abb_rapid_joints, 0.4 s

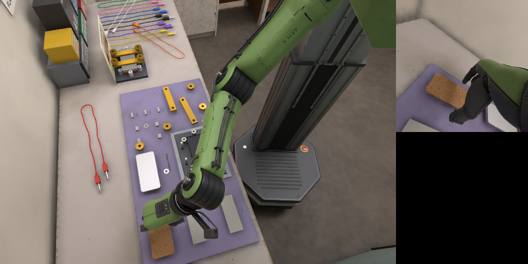R joints 20 37 72 -79 66, 502 -549 58, -2 -2 -100, 25 -97 2, 48, tips 15 3 125, 15 90 125, 7 43 74, -10 40 66. Torso joints 804. Base. Camera 612 -457 728, -51 -1 -86, -3 100 1
MoveAbsJ [19.6,37.4,71.7,-79.3,65.8], vmax, fine, tool0;
g_MoveTo 48.4;
Set_thumb [14.6,3.3,124.5];
Set_index [15.0,90.1,125.2];
Set_middle [6.5,43.3,74.1];
Set_ring [-9.7,39.9,66.0];
Set_torso [803.8];
Set_base [0.0,0.0,0.0];

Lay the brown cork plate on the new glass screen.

MoveAbsJ [21.0,37.3,67.1,-74.8,64.7], vmax, fine, tool0;
g_MoveTo 48.8;
Set_thumb [14.7,3.2,124.5];
Set_index [15.1,90.2,125.2];
Set_middle [6.5,43.3,74.2];
Set_ring [-9.7,39.9,66.1];
Set_base [-0.1,0.0,0.0];
